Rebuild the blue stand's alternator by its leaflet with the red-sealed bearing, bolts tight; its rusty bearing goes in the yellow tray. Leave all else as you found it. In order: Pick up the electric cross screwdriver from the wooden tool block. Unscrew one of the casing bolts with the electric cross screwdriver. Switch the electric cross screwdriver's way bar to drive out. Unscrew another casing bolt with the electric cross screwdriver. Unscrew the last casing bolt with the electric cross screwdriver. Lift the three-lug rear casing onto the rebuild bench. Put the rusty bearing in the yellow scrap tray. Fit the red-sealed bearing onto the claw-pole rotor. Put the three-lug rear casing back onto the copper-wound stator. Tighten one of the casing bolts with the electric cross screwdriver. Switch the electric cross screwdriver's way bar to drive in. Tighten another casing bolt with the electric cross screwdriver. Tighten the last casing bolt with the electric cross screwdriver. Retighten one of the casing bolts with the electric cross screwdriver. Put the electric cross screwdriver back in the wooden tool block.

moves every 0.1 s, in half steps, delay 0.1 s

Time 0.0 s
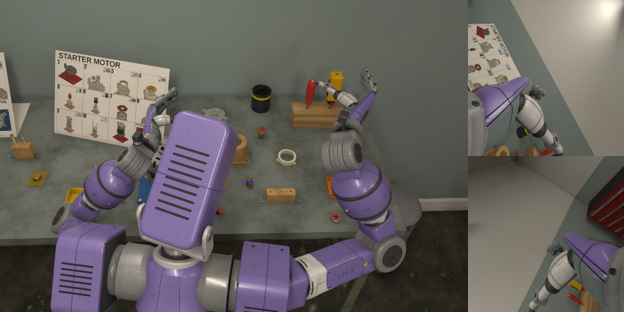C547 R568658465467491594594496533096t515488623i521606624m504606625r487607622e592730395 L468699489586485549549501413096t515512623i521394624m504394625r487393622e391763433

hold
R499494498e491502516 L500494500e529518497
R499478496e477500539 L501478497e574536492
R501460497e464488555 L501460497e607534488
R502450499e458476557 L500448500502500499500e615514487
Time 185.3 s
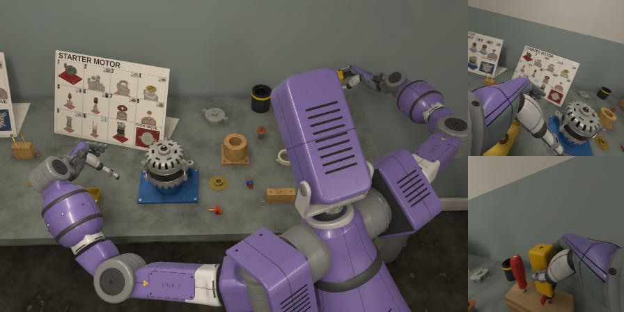C547 R597743568427568508487475596033t528529626i520580627m503575628r487570623e654710470 L418727460563570533547500412096t515513623i521395624m504393625r487393622e443722370

Rt488469498i500520498m500518501r502520501
Rt492462496i501518497m500518499r501520499
R500504500t495481497i501502499m500505498r500509498
Rt495497499i501493501m501498498r499502498
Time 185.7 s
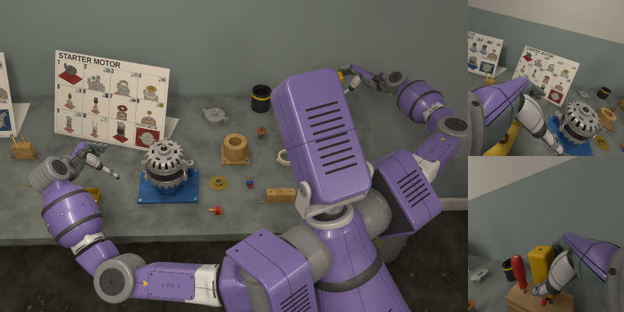C547 R597742568427568508487475596087t516498624i520603624m502596628r489593623e654710470 L418727460563570533547500412096t515513623i521395624m504393625r487393622e443722370

Rt496508501i500491501m501495499r499497499
Rt498509501i500493500m501496499
Rt499507501i500496500m501498499
hold
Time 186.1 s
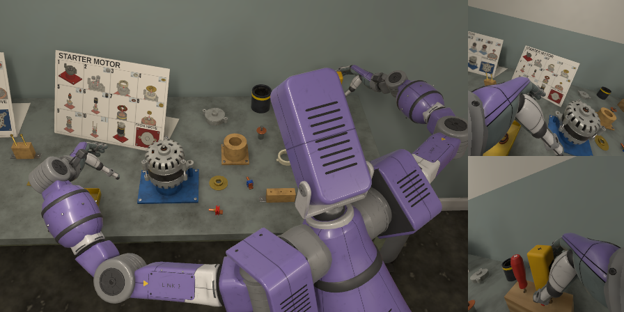C547 R597743568427568508487475596075t512502624i521593625m503592626r487592622e654710470 L418727460563570533547500412096t515513623i521395624m504393625r487393622e443722370

hold
R508474501t503495500i500502500m500503500r500502500 L535488478500496500500
R519446501t504489500i500508500m500508500r500507500 L570476457500492500500
R526430500t503485499i500513499m500513500r500513500 L593470443499492502500
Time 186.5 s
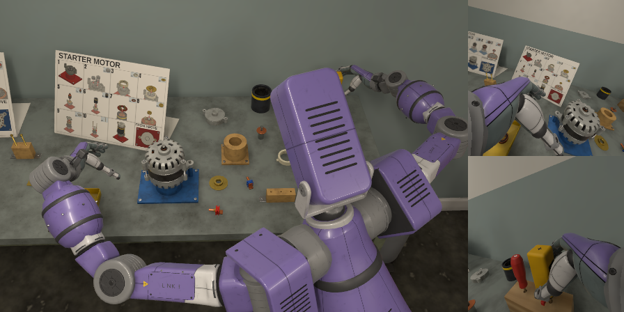C547 R597742568427568508487475596071t512505624i521591626m504591625r487592622e654710470 L420726459562570534548500412096t515513623i521395624m504393625r487393622e443723368

R528434496t501487499i500512499m500513500r500509500 L593468443500492500500
R531438489r500508500 L592472445501494498500
R533440477 L592472445501494498500
R538444460 L593470443499494497500e514460413
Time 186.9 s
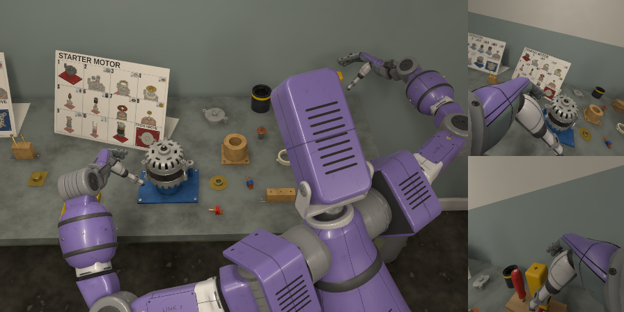C547 R603728567427568508487475596096t515488623i521605624m504606625r487604622e656705468 L438720448559571538553501415096t515513623i521395624m504393625r487393622e444724347

R540448450e531448450 L592468445499494497500e517446416
R544450445e533462442 L592470445500494500500
R542456446e529478449 L586472449500494500500
R529474462e520490463 L555482466
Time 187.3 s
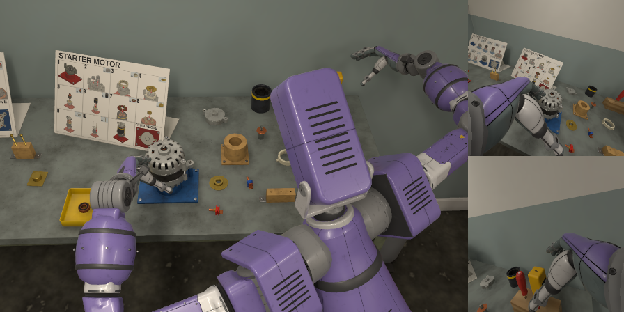C547 R611716558427568508488475596096t515488623i521604625m504606625r487607622e662694458 L457714437557571541558501418096t515513623i521395624m504393625r487393622e447713329

R511488483e509500484 L522492488
R499500497 L502502501499500497500
hold
R503498499
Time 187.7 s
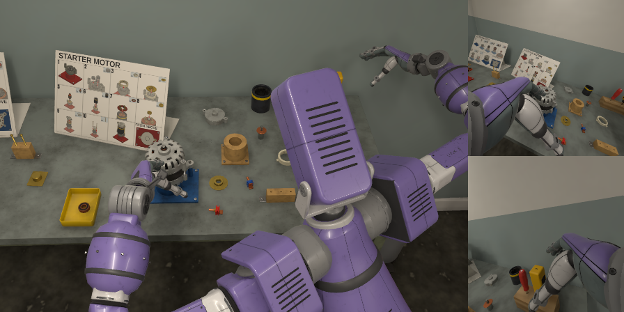C547 R615713553427568508487475596096t515488623i521604625m504606625r487607622e665693453 L464712433557571542559500419096t515513623i521395624m504393625r487393622e450707322

hold
hold
hold
hold
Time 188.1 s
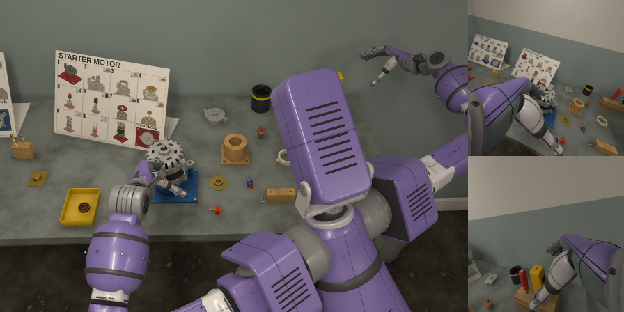C547 R615713552427568508487475596096t515488623i521604625m504606625r487607622e665693453 L465712432557571542559500419096t515513623i521395624m504393625r487393622e450707323

hold
hold
hold
hold
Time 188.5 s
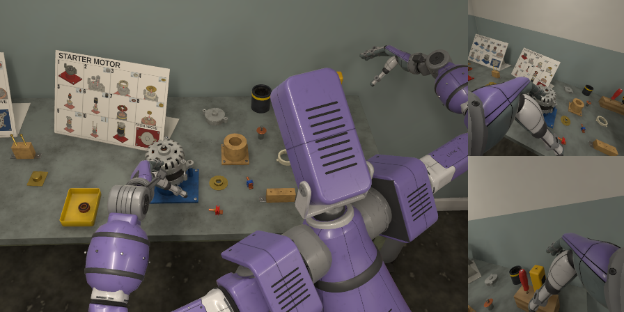C547 R615713553427568508487475596096t515488623i521604625m504606625r487607622e665693453 L464712432557571542559500419096t515513623i521395624m504393625r487393622e450707323

hold
hold
